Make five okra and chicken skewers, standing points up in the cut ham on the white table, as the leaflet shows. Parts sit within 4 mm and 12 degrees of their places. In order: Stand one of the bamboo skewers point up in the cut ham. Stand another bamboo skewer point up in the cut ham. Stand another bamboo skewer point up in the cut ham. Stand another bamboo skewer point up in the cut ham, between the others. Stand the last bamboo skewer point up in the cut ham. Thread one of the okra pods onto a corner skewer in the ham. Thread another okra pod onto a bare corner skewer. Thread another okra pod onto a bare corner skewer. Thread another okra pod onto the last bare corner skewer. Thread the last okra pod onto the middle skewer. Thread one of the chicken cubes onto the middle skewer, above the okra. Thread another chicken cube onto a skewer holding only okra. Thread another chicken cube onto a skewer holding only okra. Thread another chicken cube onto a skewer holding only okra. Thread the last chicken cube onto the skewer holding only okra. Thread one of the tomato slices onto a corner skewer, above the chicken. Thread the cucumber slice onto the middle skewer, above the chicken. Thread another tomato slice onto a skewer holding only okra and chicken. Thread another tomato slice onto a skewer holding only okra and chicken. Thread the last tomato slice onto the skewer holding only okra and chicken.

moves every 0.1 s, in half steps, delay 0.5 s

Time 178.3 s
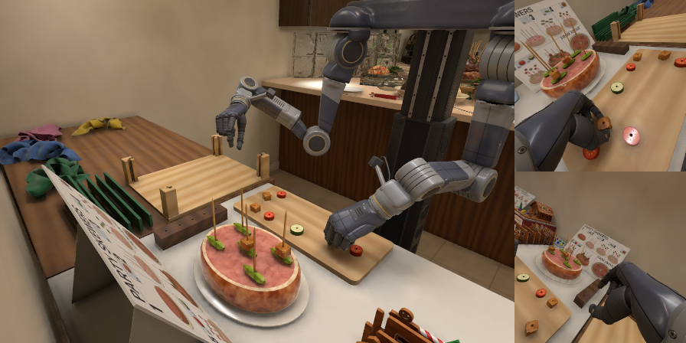C526 R484576460503587451460456420021t515522625i515572625m507543574r490540566l478539559e552585497 L551614397493595530597500523010t515472624i515437625m506457572r490460564l479461558e642587426

L502476501500498500500
L501452498499494502500
L493430491500490500500
L484416481500486500500
L472412468500484500500m500499499r500499499l500500499
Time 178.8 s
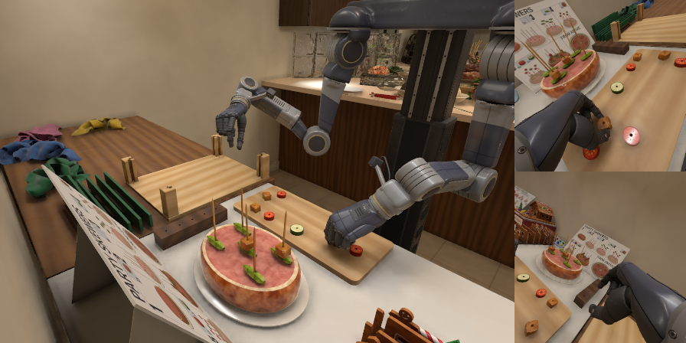C526 R484576460503587451460456420021t515522625i515572625m507543574r490540566l478539559e552585497 L551614397493595530597500523010t515471624i515436626m506457568r490460560l479460555e642587426

L462416460500482500500e414486472
L456422453500482500500e408478472
L453426450500482500500
L450432445500482500500
L447438442500482500500
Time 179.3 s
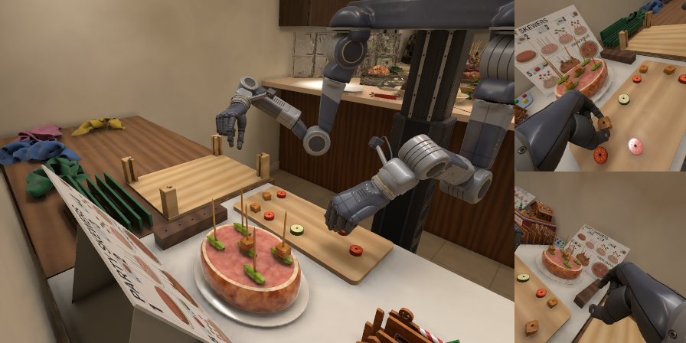C526 R484576460503587451460456420021t515522625i515572625m507543574r490540566l478539559e552585497 L548600395491595529595500530010t515471624i515436626m506457567r490459560l479460555e636587424

L442444438500482500500
L441450435497480501500
L439458434497480501500
L438466432499482502500
L438480432499482502500
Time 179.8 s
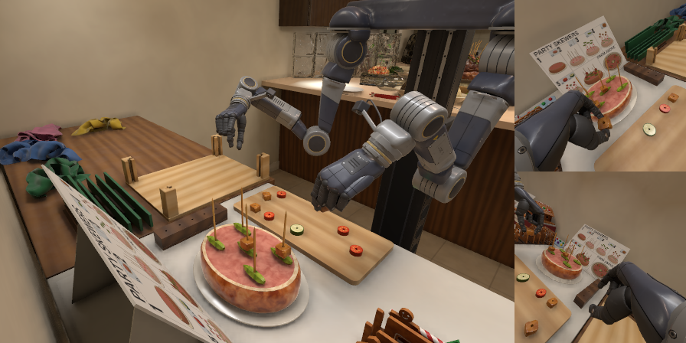C526 R484576460503587451460456420021t515522625i515572625m507543574r490540566l478539559e552585497 L533577380485595528588500548010t515471624i515436626m506456566r490458559l478460554e607578413

L440494437499484502500
L456506451497488501500
L473512469497490501500
L488510487
L499504497
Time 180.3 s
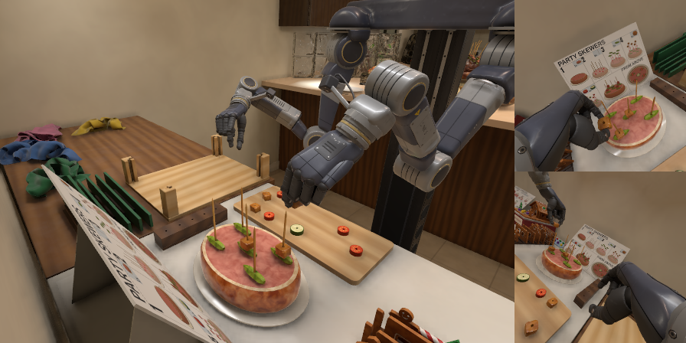C526 R484576460503587451460456420021t515522625i515572625m507543574r490540566l478539559e552585497 L517566363482595525579499561010t515471624i515436626m506456566r490458559l478460554e594566404

hold
hold
L488500508
L477504517
L479510516
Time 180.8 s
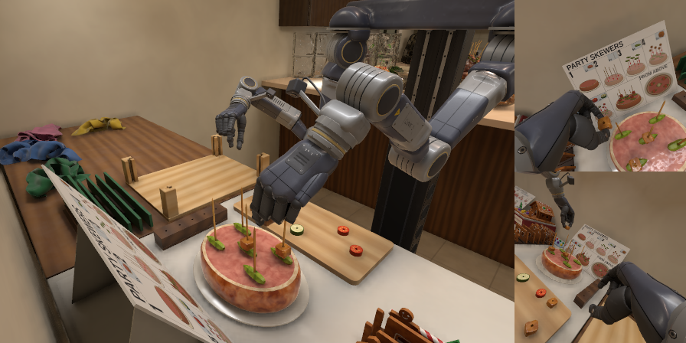C526 R484576460503587451460456420021t515522625i515572625m507543574r490540566l478539559e552585497 L506566351479595522572500569010t515471624i515436626m506456566r490458559l478460554e588558399

L488518510
L496524505
L502528501
L504534501
L504542501
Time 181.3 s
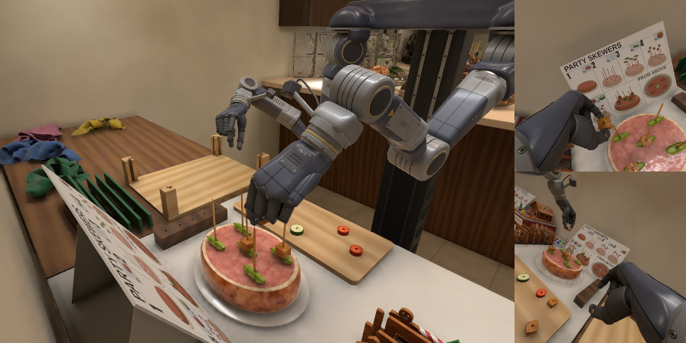C526 R484576460503587451460456420021t515522625i515572625m507543574r490540566l478539559e552585497 L503567353479595522572500569010t515471624i515436626m506456566r490458559l478460554e587558400

L504554501
L504564501
L504568501
L504564501
L504550501
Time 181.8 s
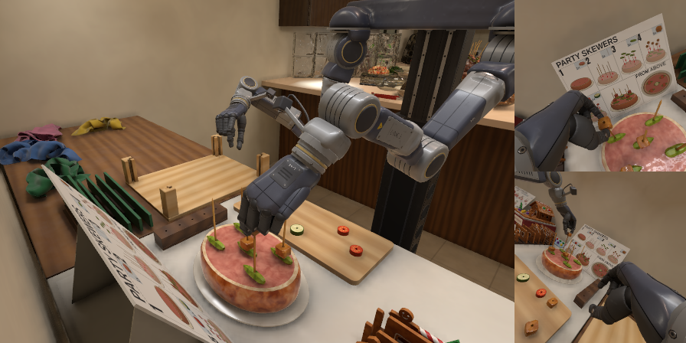C526 R484576460503587451460456420021t515522625i515572625m507543574r490540566l478539559e552585497 L501576355479595522572500569010t515471624i515436626m506456566r490458559l478460554e590561402

L504536501
L502518501
hold
hold
Lt501496499i501505498
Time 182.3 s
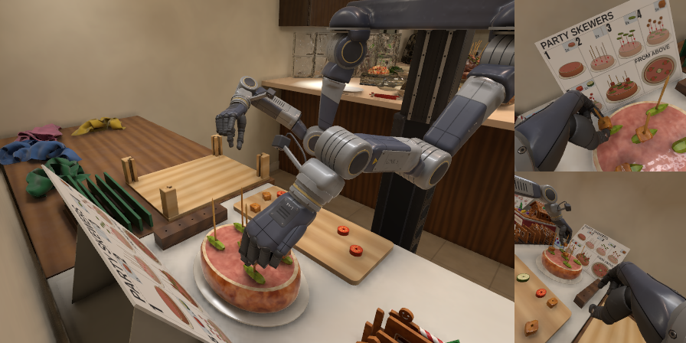C526 R484576460503587451460456420021t515522625i515572625m507543574r490540566l478539559e552585497 L501594355479595522572500569010t515471624i515436626m506456566r490458559l478460554e594566404

Lt500499500i500502500
Lt500501500i500499500
Lt500502500i500498500
Lt500503500i500497500
Lt500504500i500495500
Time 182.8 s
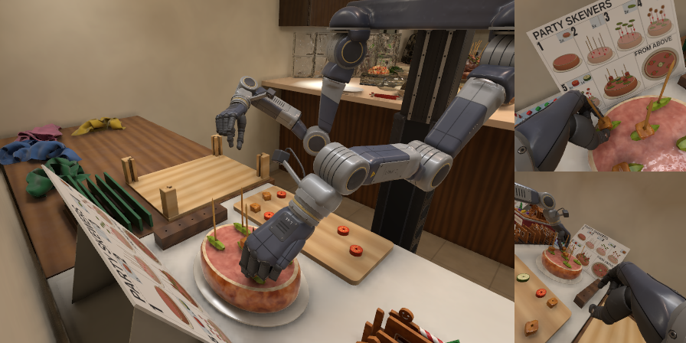C526 R484576460503587451460456420021t515522625i515572625m507543574r490540566l478539559e552585497 L501597355479595522572500569010t515471624i515436626m506456566r490458559l478460554e595567404

Lt500503500m500501503r500500502l500500502
Lm500501505r500500503
Lm500500505r500499503
Lm500500504r500500502l500500502
Lr500500502
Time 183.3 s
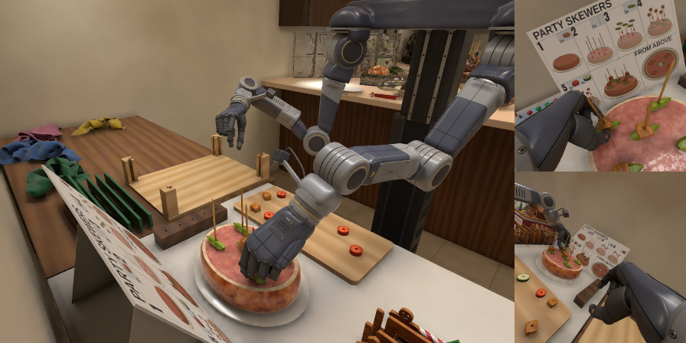C526 R484576460503587451460456420021t515522625i515572625m507543574r490540566l478539559e552585497 L501597355479595522572500569015t515474625i516434626m506456566r490458559l478460554e595567404

Lm500500502
Lr500500502l501500502
hold
Lr500501501
R504498500 L505496498r500501501l500501501
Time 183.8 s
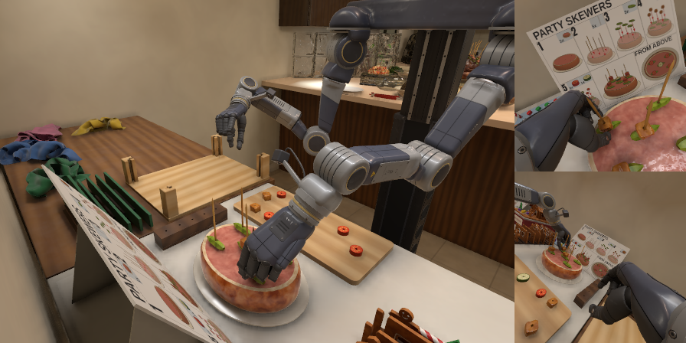C526 R484576460503587451460456420021t515522625i515572625m507543574r490540566l478539559e552585497 L501597355479595522572500569018t515477625i516430626m506457573r490458563l478460557e595567404

R514500497503506497500 L512482490
R528506494508512495500 L524464481r500501501
R540516491512518492500 L540446474497506503500
R545524489513522488500 L555436474491512507500
R545534487516524487500 L573442483488518510500
R543540488516526487500 L586450494487522512500
R540542491514528486500 L593460503485522511500
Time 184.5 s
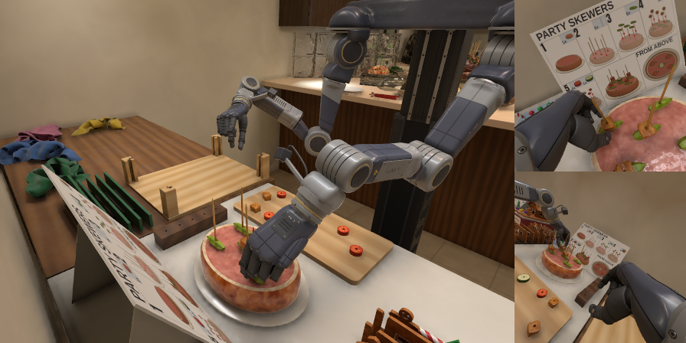C526 R486577460503588453455459420021t515522625i515572625m507543574r490540566l478539559e556586498 L503594353479595522572500569018t515477625i516430626m506456574r490459566l478461559e595567403

R537546493512526485500 L596466511484522513500
R533548493511526483500 L599474514488522515500
R529548492511526483500 L599478514488524515500
R526548493510526485500 L599484514488524515500
R523546496508524486500 L601488515490522515500
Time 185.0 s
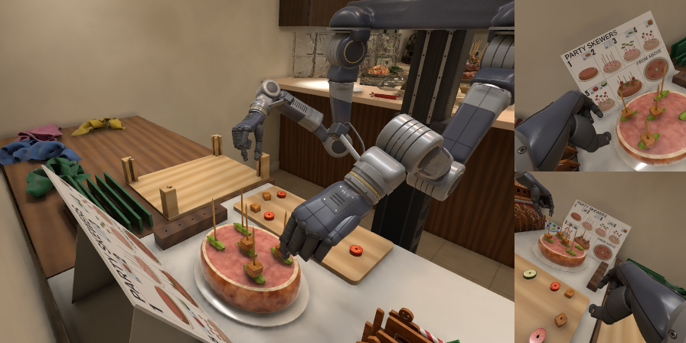C526 R498587457505594465433477429021t515522625i515572625m507543574r490540566l478539559e575587501 L524579349472595514582515555018t515477625i516430626m506456574r490460566l478461559e605574403

R516536497505518487500 L598494513492522516500
R511524498504512491500 L588500512492520514500
R507512498 L568504506494514511500
R502502501500502500500 L548506503497510507500
L525504501500506504500
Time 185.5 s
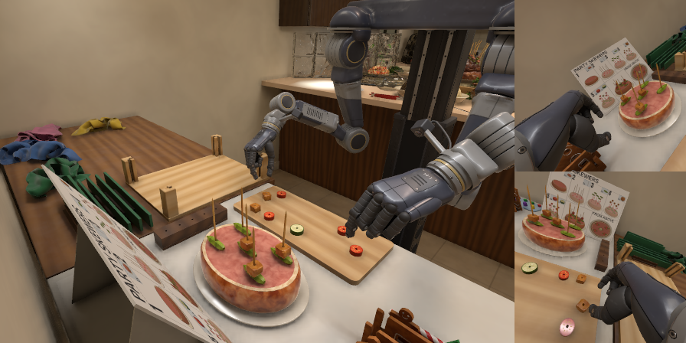C526 R506601455512595472415495447021t515522625i515572625m507543574r490540566l478539559e587585507 L551573352461592509588534534018t515477625i516430626m506456574r490460566l478461559e621582408

hold
hold
R501500503
hold
hold
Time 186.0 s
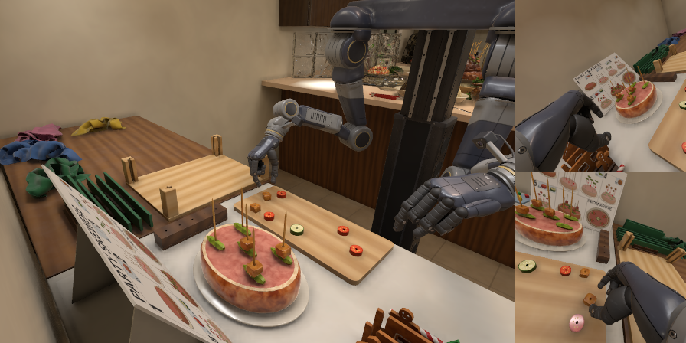C526 R507604454515595472412500452021t515522625i515572625m507543574r490540566l478539559e589584508 L567573353453588509587544522018t515477625i516430626m506456574r490460566l478461559e627585412

R501500503
R499500504
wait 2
R502500501
hold
R503508497500502500500
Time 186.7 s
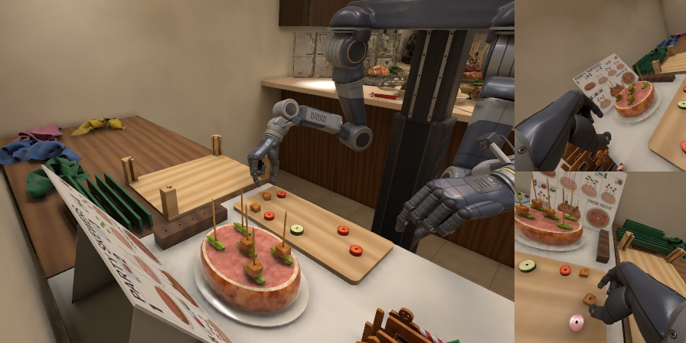C526 R507604455515595472412500452021t515522625i515572625m507543574r490540566l478539559e589584508 L567574353453588510587544522018t515477625i516430626m506456574r490460566l478461559e627585411

R505520491500504500500
R506528489500504500500
R505530493
R503530497
R502528501
R502518501
hold
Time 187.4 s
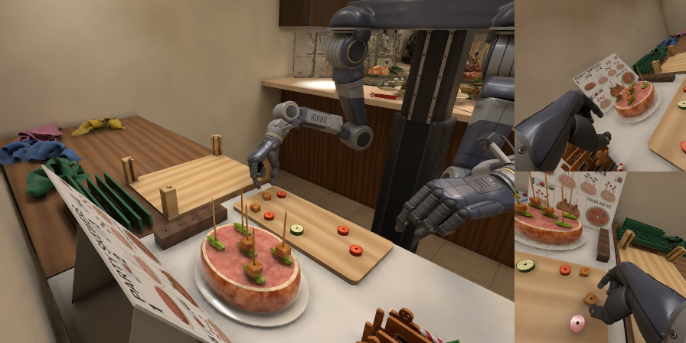C526 R507606454514595472412500453021t515522625i515572625m507543574r490540566l478539559e590584509 L567574353453588510587544522018t515477625i516430626m506456574r490460566l478461559e627585411

hold
R501500503
hold
Rt500506500i500495500
hold
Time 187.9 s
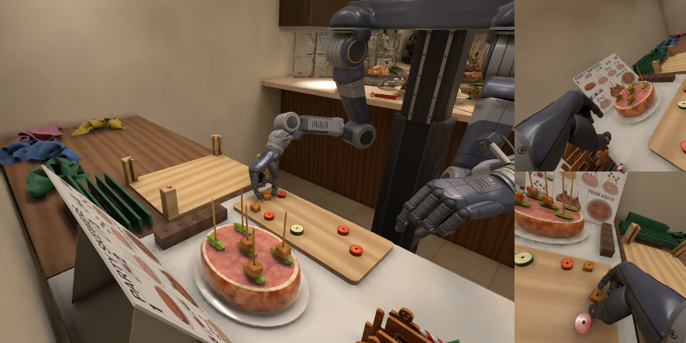C526 R508614453514595472411500454021t515522625i515572625m507543574r490540566l478539559e593583510 L567574353453588510587544522018t515477625i516430626m506456574r490460566l478461559e627585411

Rt500506500i500495500
Rt500505500i500495500
Rt500505500i500495500
Rt500501500i500499500
Rt500505498i500495498m500500499r500500498l501501499
Rt500506498i500494498m500500497r500500497l501501498
Rt500508498i501493498l501500497
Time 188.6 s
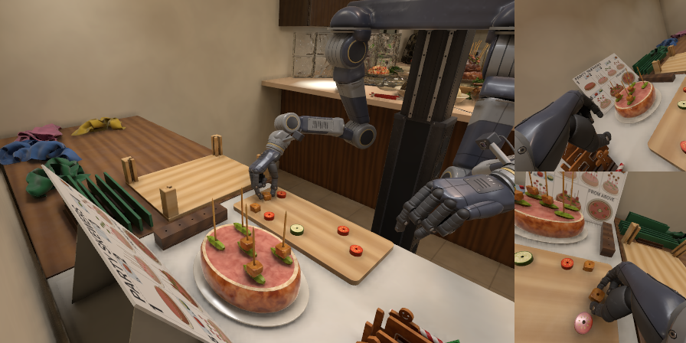C526 R508614453514595472411500454012t515528625i516566626m507543574r490540566l478539559e593583510 L567574353453588510587544522018t515477625i516430626m506456574r490460566l478461559e627585411

Rm500500497r500500497l500500497
Rm500500497r500500497
Rm500500497r500500497l500501498
hold
R500486500t501506499m500500497r499501498l500501498
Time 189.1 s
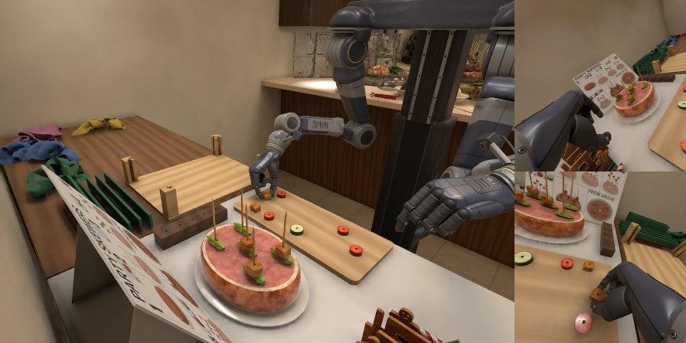C526 R508614453514595472411500454010t515529624i515565625m507544573r490541564l479540558e593583510 L567574353453588510587544522018t515477625i516430626m506456574r490460566l478461559e627585411

R500462500
R497436490500496500500
R494416476500492500500
R487410461500490500500
R482412446501488498500
